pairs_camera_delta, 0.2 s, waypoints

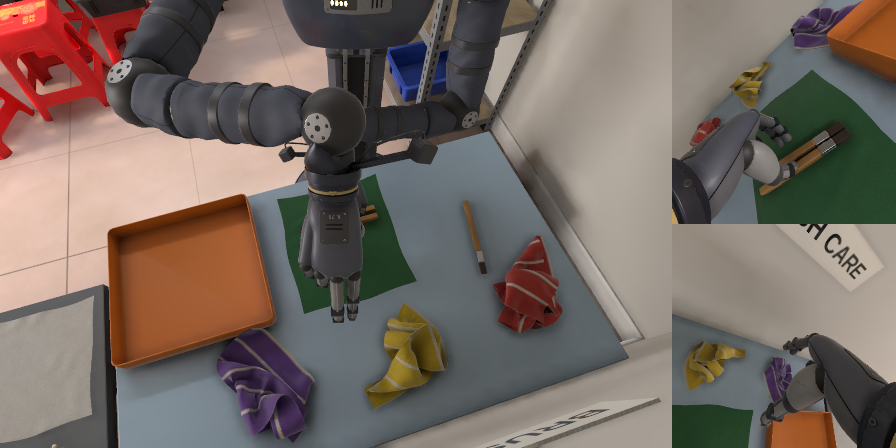R 14 70 552, 3 45 89, -3 89 -45, 96, tips 15 -12 123, 24 105 124, 6 106 125, -10 40 66, -21 39 59. L 11 -11 902, 3 45 89, -25 -86 44, 31, tips 15 -24 125, 24 -70 126, 7 -70 126, -10 -40 66, -21 -39 60. Base. Camera 847, -3 -45 -89

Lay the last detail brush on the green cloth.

R: position x=+0 y=+0 z=+0 thumb thumb_x=+0 thumb_y=+0 thumb_z=+0 index index_x=-1 index_y=+0 index_z=+0 middle middle_x=-1 middle_y=+0 middle_z=+0 ring ring_x=+0 ring_y=+0 ring_z=+0 little little_x=+0 little_y=+0 little_z=+0 | L: position x=+10 y=-5 z=-9 rotation rx=+0.2 ry=+0.2 rz=+0.0 grip=-1 thumb thumb_x=+0 thumb_y=+0 thumb_z=+0 index index_x=+0 index_y=+0 index_z=+0 middle middle_x=+0 middle_y=+0 middle_z=+0 ring ring_x=+0 ring_y=+0 ring_z=+0 little little_x=+0 little_y=+0 little_z=-1
